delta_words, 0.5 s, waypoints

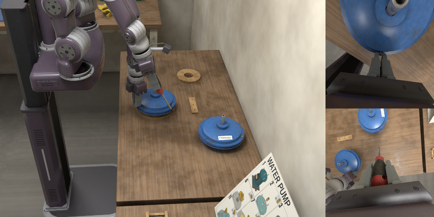R -10 778 1157, 33 94 3, 9 0 -100, 33. L -93 1013 1353, 0 100 0, 55 0 -83, 8. Base. Camera 1080, 1 61 79, 100 -2 0

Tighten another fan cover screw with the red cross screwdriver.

R right 0 tipaway 0 close 31 L down 9 tipaway 0 close 7 B500500500
